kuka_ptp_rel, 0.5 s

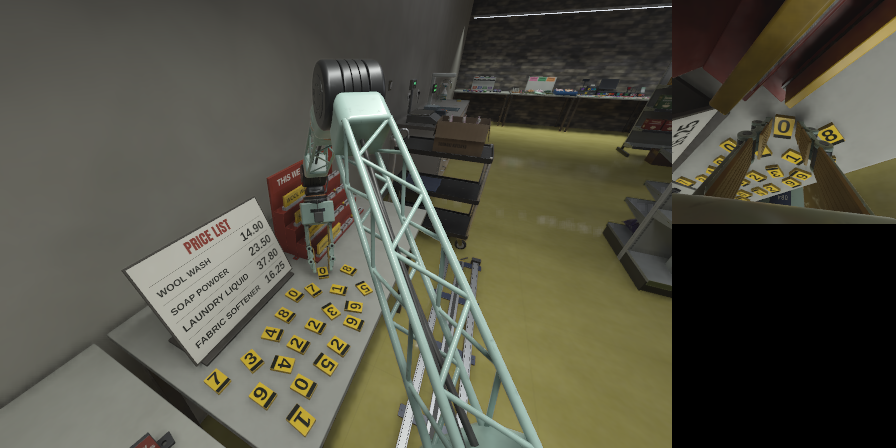R joints 7 52 83 2 71 4, 785 -75 31, -43 8 -90, -20 -98 0, 47. Torso joints 38. Base. Head -23 32. Camera 62 175 689, 78 -33 -53, -39 -92 0

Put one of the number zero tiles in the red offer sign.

PTP_REL {A1 0.09, A2 -0.28, A3 -0.05, A4 0.18, A5 0.25, A6 -0.23}
GRIP(36.4)
